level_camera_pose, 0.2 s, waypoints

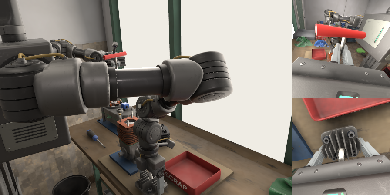R -17 533 619, 0 100 0, 60 0 -80, 92. L -153 172 1001, 25 0 -97, -97 0 -25, 9. Base. Camera 565, -2 32 95, 100 6 0
R496633405500600500560500420092 L462543500525500403403500475009 B500500500

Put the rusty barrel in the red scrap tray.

R496634404500600500560500420108 L462543500525500403403500475004
